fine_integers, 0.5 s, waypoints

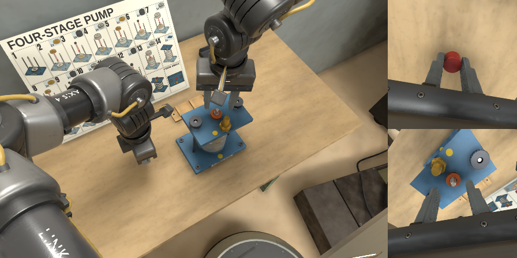R 479 -2 214, 0 0 -100, 50 87 0, 44. L 519 188 61, 1 0 -100, -100 7 -1, 27. Camera 200 243 739, 41 -27 -87, -50 -87 3
47945,-207,21415,8136,30331,45,4367,51923,18824,6119,-21369,22973,-116,2682

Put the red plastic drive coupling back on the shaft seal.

47991,-13374,23311,8124,30342,52,4367,50813,13542,18791,-15350,27427,18,1623
